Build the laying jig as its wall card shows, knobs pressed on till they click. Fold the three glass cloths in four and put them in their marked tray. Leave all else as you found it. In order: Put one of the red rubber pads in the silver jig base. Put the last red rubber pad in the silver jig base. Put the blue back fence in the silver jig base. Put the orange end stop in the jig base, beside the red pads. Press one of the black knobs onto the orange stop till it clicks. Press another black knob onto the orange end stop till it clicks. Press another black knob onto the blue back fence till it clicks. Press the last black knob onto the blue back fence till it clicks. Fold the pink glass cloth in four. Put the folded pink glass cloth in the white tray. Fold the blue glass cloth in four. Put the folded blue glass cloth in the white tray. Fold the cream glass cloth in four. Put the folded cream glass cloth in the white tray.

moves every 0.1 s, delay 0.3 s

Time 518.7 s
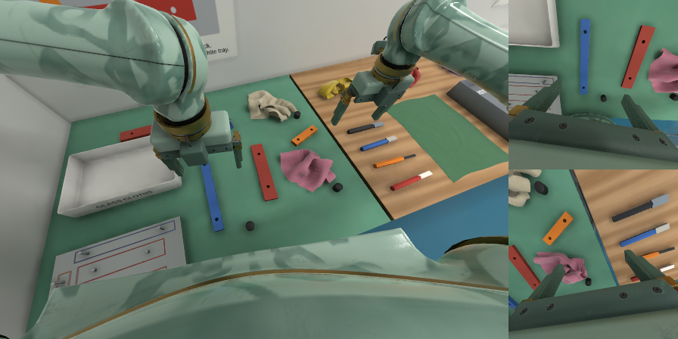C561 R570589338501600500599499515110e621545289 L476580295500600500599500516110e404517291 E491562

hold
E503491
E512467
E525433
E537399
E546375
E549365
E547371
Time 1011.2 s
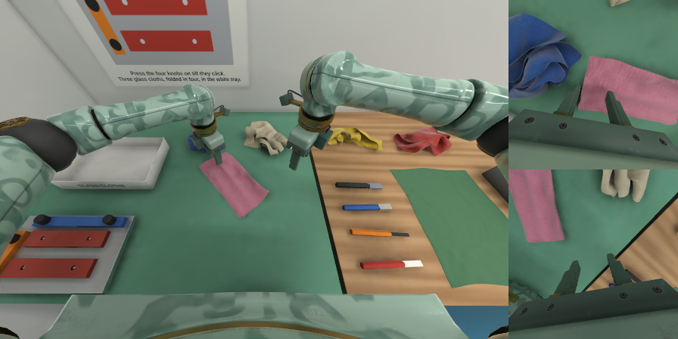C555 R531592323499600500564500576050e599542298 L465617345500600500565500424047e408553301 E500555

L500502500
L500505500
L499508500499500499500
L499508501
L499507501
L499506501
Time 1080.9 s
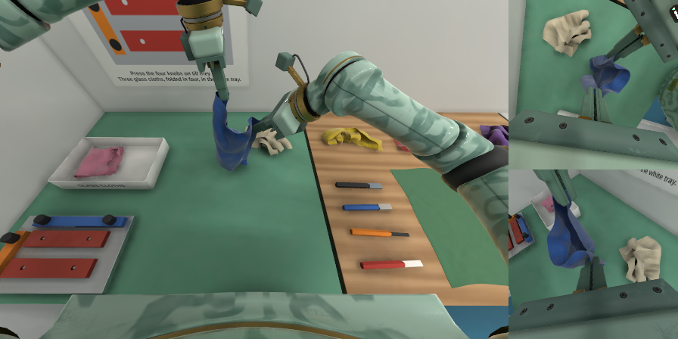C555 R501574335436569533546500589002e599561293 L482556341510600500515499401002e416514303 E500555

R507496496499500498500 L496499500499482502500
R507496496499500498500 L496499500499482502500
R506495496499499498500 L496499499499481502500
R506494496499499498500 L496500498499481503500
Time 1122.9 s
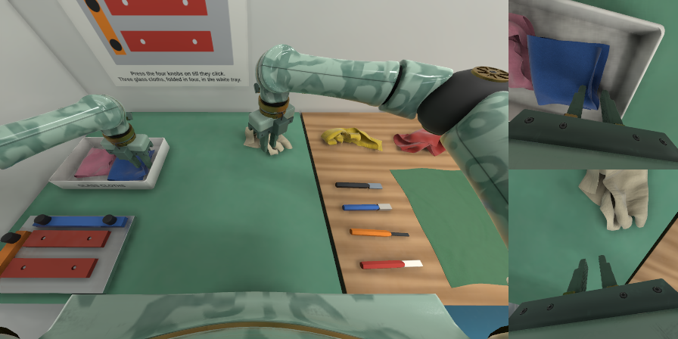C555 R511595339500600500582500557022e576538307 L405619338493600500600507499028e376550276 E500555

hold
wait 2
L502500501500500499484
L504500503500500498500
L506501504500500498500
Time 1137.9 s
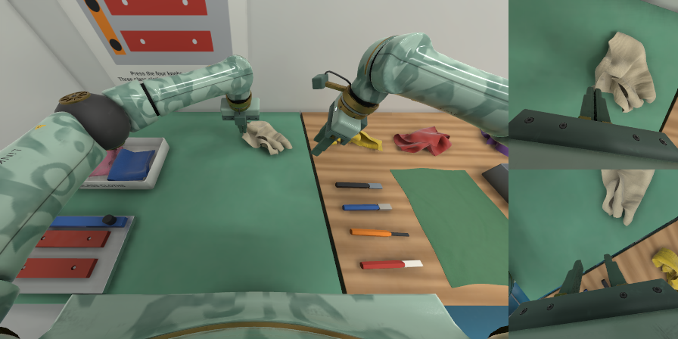C555 R541585329476597509535500594040e615543286 L489604366501598521600499500002e433547308 E500555

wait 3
Le502505500
L500499500e503516498
Le505524496
Le507527495
Le510527494
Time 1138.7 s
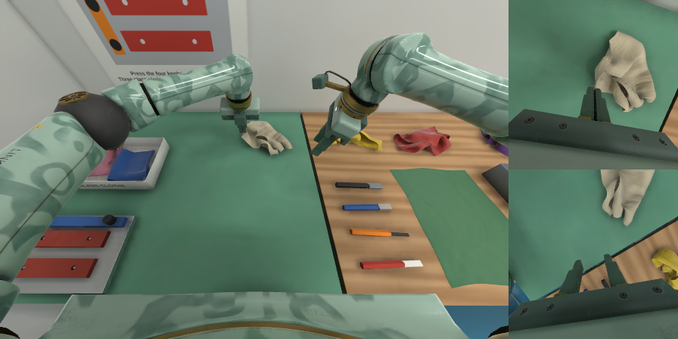C555 R541585329476597509535500594040e615543286 L489604366501598521600499500002e433548308 E500555

Le512527493
L500499500e515525492
L500499500501500501500e517524491
Le519522490
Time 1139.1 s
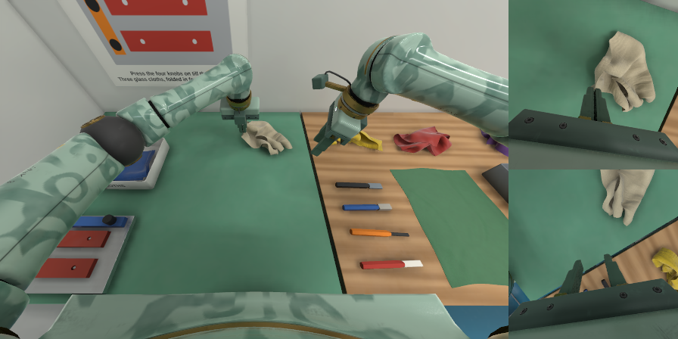C555 R541585329476597509535500594040e615543286 L489604366501598520600499500002e436558306 E500555

L500497499e516516492
L500492498e508506497
L500485496500500500500
L501477494499500500500
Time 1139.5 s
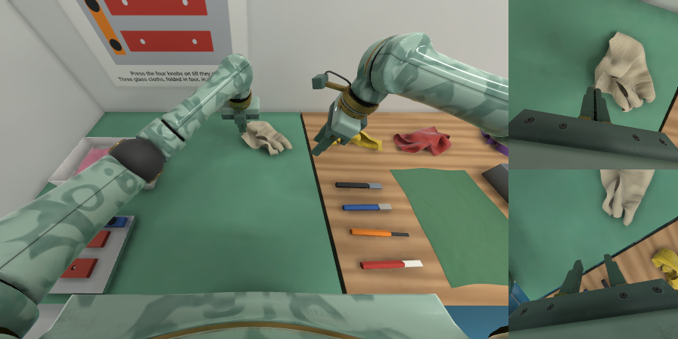C555 R541585329476597509535500594040e615543286 L489604366501598521600499500002e442568302 E500555

L501473493498500500500
L502472493
L502472493498500500500
L501473493e495479508
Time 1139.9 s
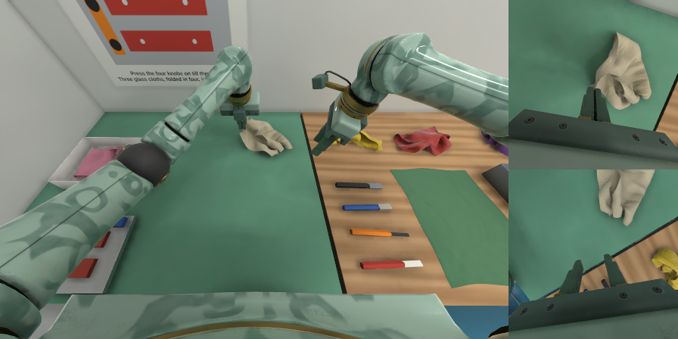C555 R541585329476597509535500594040e615543286 L489598365501598520600499500002e444568302 E500555

L500473493498500501500e490474509
L499472492e488471509
L499473491498500500500e487471508
L499473491498500500500e487469507
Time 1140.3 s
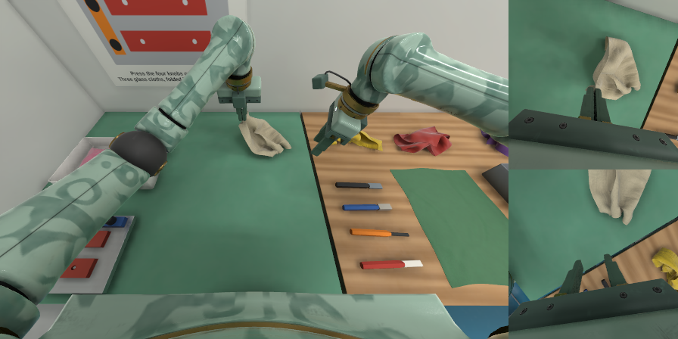C555 R541585329476597509535500594040e615543286 L490587362501598518600499500002e443562305 E500555

L497474491497500500500e487468505
L496473490497499500500e487468503
L496473489e488470502
L496474489498499499500e489470501
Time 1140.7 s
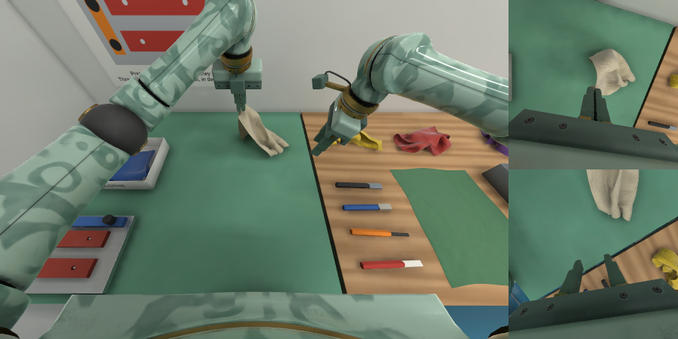C555 R541585329476597509535500594040e615543286 L490575359500599516600500500002e438550308 E500555

L496474490498499499500e490470499
L495473490498499500500
L495473489498499500500
L494474490497499500500
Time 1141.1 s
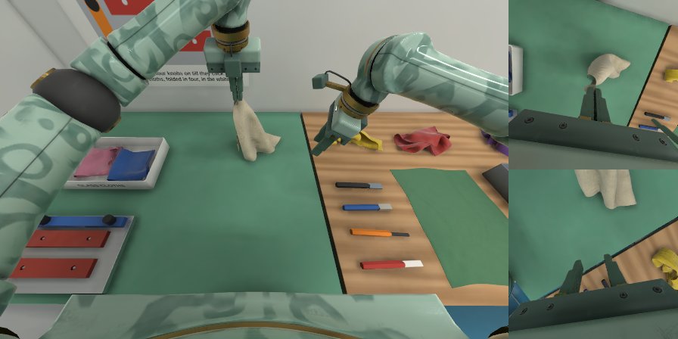C555 R541585329476597509535500594040e615543286 L488565355500599513600500501002e433537309 E500555

L493475490e492471495
L491475490498499500500
L490476489497499500500
L489477490497499500500
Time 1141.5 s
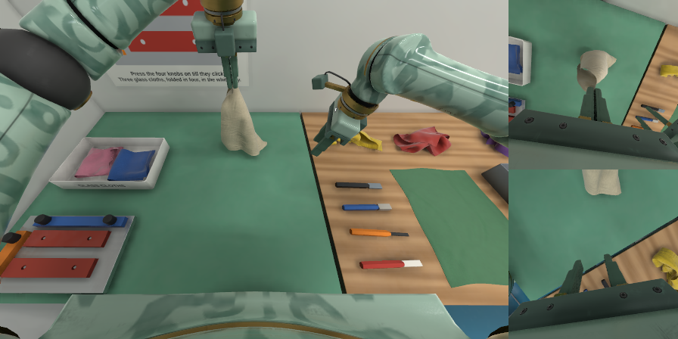C555 R541585329476597509535500594040e615543286 L486554351500599510600500503002e430526308 E500555

L487477490497498500500
L486477490497498500500e491483493
L484478490496498500500e491484492
L484478490496498500500e492483492
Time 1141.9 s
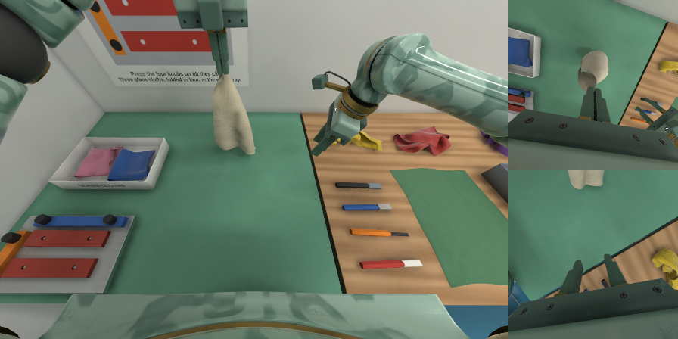C555 R541585329476597509535500594040e615543286 L482544347500600507600500504002e426516305 E500555

L487481491e491481490
L490486494499499500500e492478488
L493492496e494482490
L496496498500499499500e495491494
